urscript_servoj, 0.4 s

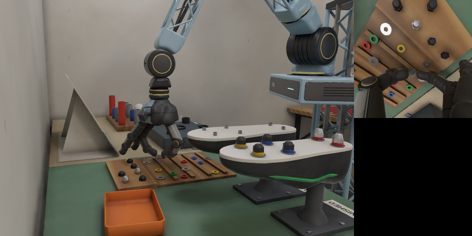R joints -33 44 -7 112 12 25 44, 602 276 36, 0 0 -100, 89 -46 0, 17, tips 0 -22 158, 30 115 165, 0 18 160, -30 115 165. Torso joints 541. Camera 526 1162 316, 2 -98 -18, -100 -3 1
servoj([-0.5694, 0.7654, -0.1250, 1.9474, 0.2122, 0.4425, 0.7689])
rq_move(227)
set_thumb([0.000, -0.022, 0.158])
set_index([0.030, 0.115, 0.165])
set_middle([0.000, 0.018, 0.160])
set_ring([-0.030, 0.115, 0.165])
set_torso([0.541])

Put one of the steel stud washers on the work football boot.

servoj([-0.6795, 0.6612, -0.1628, 1.9541, 0.2001, 0.5446, 0.8607])
rq_move(252)
set_thumb([0.000, -0.020, 0.157])
set_index([0.030, 0.107, 0.169])
set_middle([0.000, 0.014, 0.158])
set_ring([-0.030, 0.107, 0.169])
